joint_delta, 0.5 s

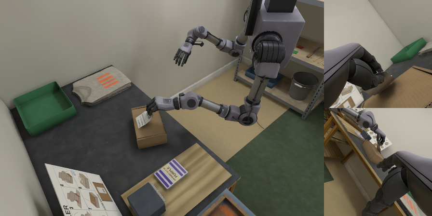R joints 5 22 122 75 -80 -55, 455 -164 110, 27 38 -89, 17 89 43, 96, tips 15 -12 123, 26 104 125, 5 106 125, -16 106 122, -39 99 105. L joints 0 8 111 -19 -32 26, 572 341 145, 69 14 -71, -69 -14 -71, 0, tips 15 -41 123, 21 -57 125, 5 -54 124, -11 -51 121, -29 -53 109. Torso joints 419. Base. Camera 316 1134 978, 17 -69 -70, -98 -18 -6

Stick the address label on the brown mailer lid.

R500500500499500500500t500501500i500501500m500500500r500499500l499503498 L485494496483518512500t500500500i500500500m500500500r500500500l500500500 B500500500
